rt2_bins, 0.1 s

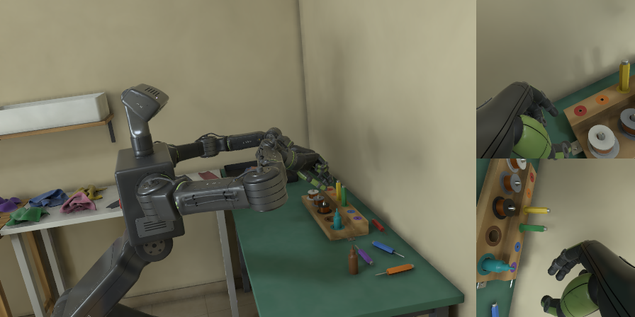R 561 -150 188, 56 -49 -67, 69 73 4, 30, tips 15 24 125, 23 70 126, 6 70 125, -10 40 66, -22 39 59. L 654 175 105, 10 -37 -92, -97 19 -18, 25, tips 15 -19 124, 15 -75 125, 6 -43 74, -10 -40 66, -21 -39 60. Base. Camera 55 -1254 663, 20 94 -29, 96 -24 -12

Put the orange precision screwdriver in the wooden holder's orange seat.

0 127 122 128 135 131 116 175 128 128 128 128 128 128 128 128 128 128 128 128 128 128 128 128 128 128 128 128 128 189 128 128 128 128 128 128 128 128 128 128 128 128 128 128 128 128 128 128
